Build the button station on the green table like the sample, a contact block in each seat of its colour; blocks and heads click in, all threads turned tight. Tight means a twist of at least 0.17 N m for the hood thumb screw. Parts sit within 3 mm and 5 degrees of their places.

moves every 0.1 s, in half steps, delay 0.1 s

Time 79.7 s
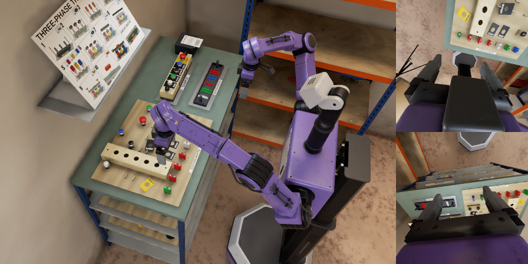C554 R555776508500600500471500404094e619751553 L474775427500600500528500596094e544729381

hold
B501500504
B503500516
B506500532
R497500497 L496502495 B509500548
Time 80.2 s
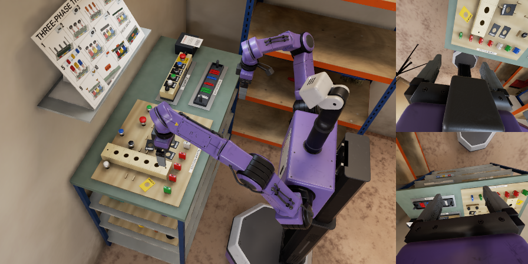C554 R552776507500600500474500403094e616751553 L474775424500600500526500597094e544729380

R494500496 L495502493 B511501559
R494500496 B513501568
L501500496 B513501572
B513501573
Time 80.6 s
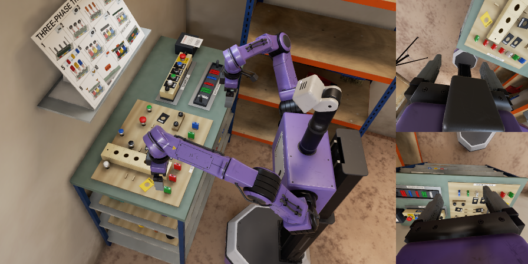C554 R533776494500600500492500400094e591751551 L471776398500600500508500600094e548729369

B513501570
B512501563
B510501552
B508500539
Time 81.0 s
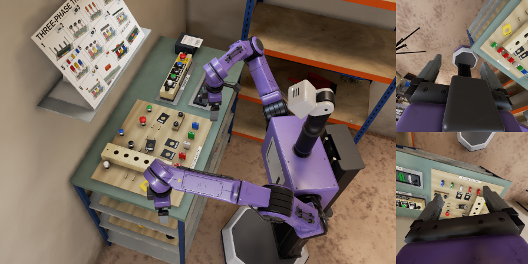C554 R516776476500600500511500401094e561751544 L475776370500600500488500599094e556729356

L501498504 B505500523
R504500505
L501498508
L502498506
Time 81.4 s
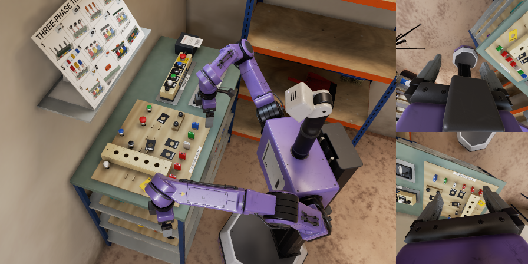C554 R512776470500600500517500402094e549751539 L476776362500600500483500598094e559729352

hold
hold
R489520491500506500460
R478544484500512500460
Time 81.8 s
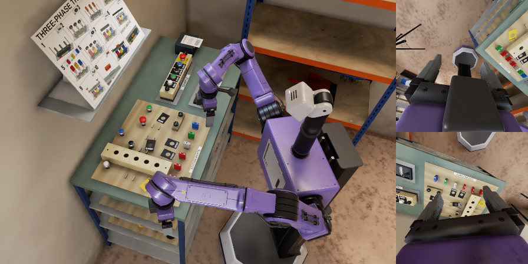C554 R512776471500600500517500401094e550751539 L476776363500600500483500599094e559729352

R462576477500520500460
R449598469500524500500
R441614463500530500500e450530485
R437624458498532501460e446532479
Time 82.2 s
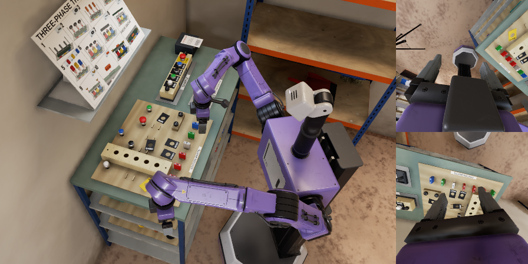C554 R506789467501600500506500400058e546754538 L476775363500600500483500599094e559729352

R435628459499532503474e445534475
R435630459499532503500e445530468
R435630459499532503500e443532463
R437630458498534501500e444532460
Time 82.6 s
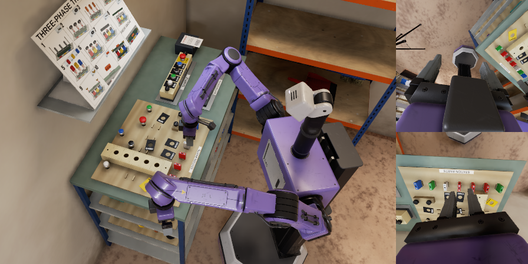C554 R495810460501600501487501401028e536758534 L476775363500600500483500599094e559729352

R442624461498530501500e448534459
R448614467499528503500e452534459 L500500500
R460594476499520503500
R473572482499514503500
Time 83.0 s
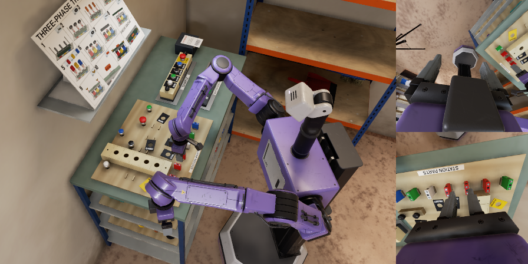C554 R485830454501600500470501405028e527764527 L476776362500600500483500599094e559729352

R484542491499508503500
hold
hold
hold
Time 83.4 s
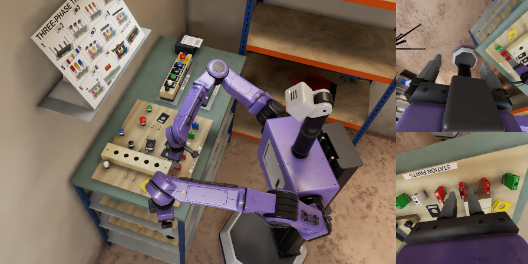C554 R482838452500600500466500406028e523766524 L476775363500600500483500599094e559729352

R500500500
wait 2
R500516500500498500500
R497532499500496500500
R497540499
R497534499
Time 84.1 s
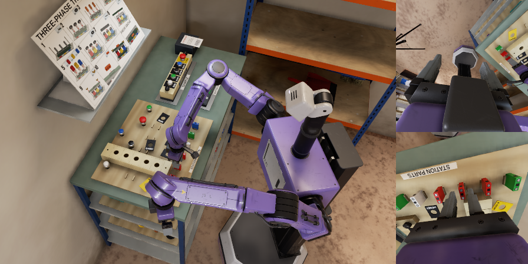C554 R482840452500600500466500406028e523767524 L476775363500600500483500599094e559729352

R500520500
hold
hold
hold
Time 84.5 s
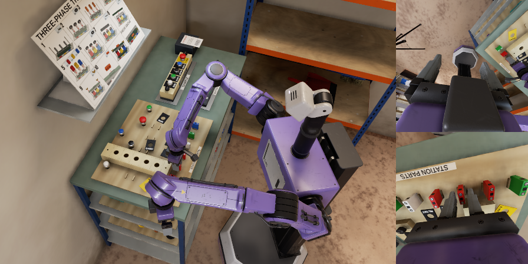C554 R482844452500600500467500406028e522769523 L476776363500600500483500599094e559729352

hold
R500500500500500500472
hold
hold
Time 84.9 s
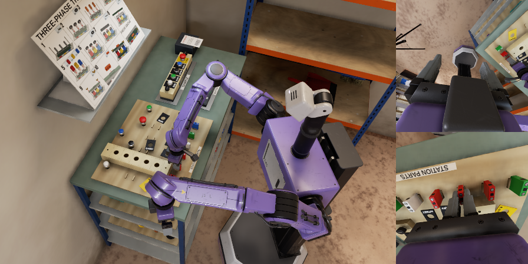C554 R482844452500600500467500406011e522769523 L476776363500600500483500599094e559729352

hold
R500494500
R501472504e506494506
R504444511e516486516
R511416538e534480537
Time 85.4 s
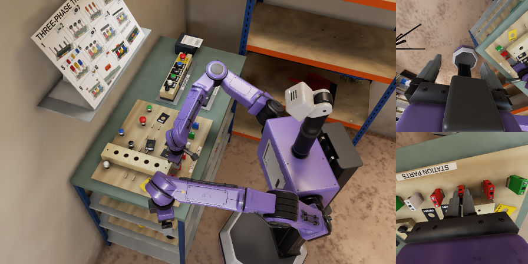C554 R482842453500600500467500406011e522768523 L476776363500600500483500599094e559729352

R520404571e554482559
R532416610e579498587
R542440638e599520601
R547468655e610550604
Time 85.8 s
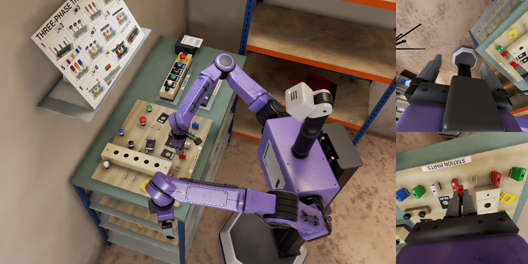C554 R486827465499600499467499406011e531766533 L476776362500600500483500599094e559729352

R550486663e618576597
R551498664
R551502664
R551504664
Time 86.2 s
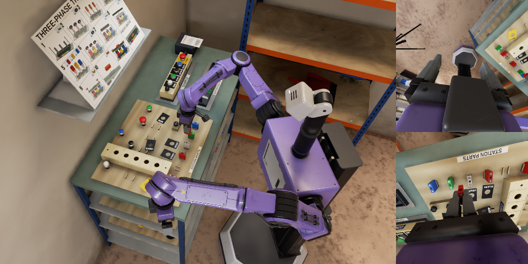C554 R494824492499600499467499406011e551777550 L476776363500600500483500599094e559729352

R551506664
R549506667503502497500
R549506667
R549504667e594556497
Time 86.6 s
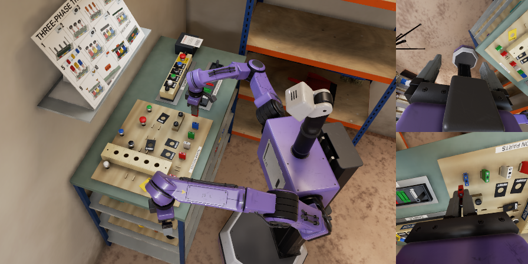C554 R502825519499600499467499406011e572795556 L476775363500600500483500599094e559729352

R549504667e587530495
R552504668e585504496
R552504668e579486496
R552504668e562482495
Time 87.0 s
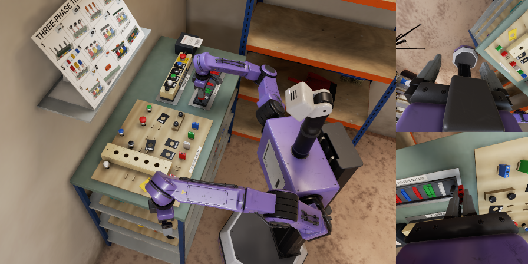C554 R511826547500600499466499406011e587802555 L476776363500600500483500599094e559729352

R550502669e545488495
R550502669e528492496
R549504667e512496498
R550510663e496500501
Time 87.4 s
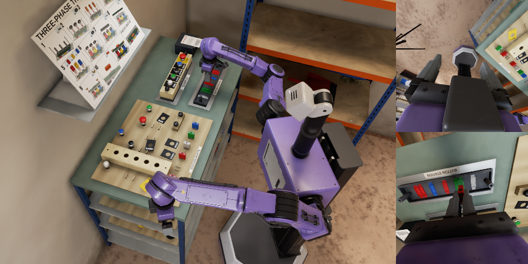C554 R519826574500600499466499406011e595800554 L476776363500600500483500599094e559729352

R547518653e484508501
R542532634e475520500
R534542611
R523550579
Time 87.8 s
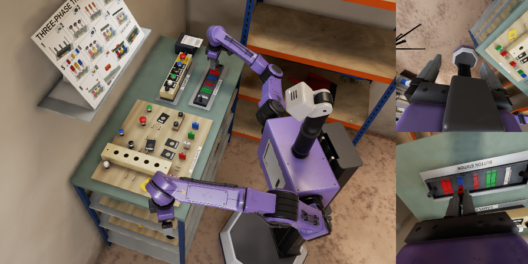C554 R527830599500600499466499406011e593801554 L476775363500600500483500599094e559729352

R515552550
R509544526
R505530513
R501516504
